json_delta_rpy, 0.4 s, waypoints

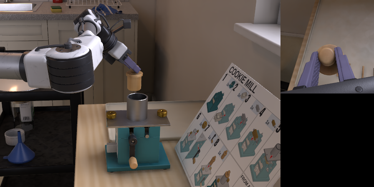R 759 264 190, 66 25 -71, 34 -94 -1, 27. Base. Camera 593 -932 554, 15 92 -35, 99 -15 2

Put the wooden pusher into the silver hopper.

{"arm": {"position": {"x": -18.0, "y": -119.9, "z": 81.6}, "rotation": {"roll": 0.1, "pitch": 0.5, "yaw": -11.5}, "grip": 0.00}, "base": {"forward": 0.3, "left": 0.0, "turn_left": 0.0}}
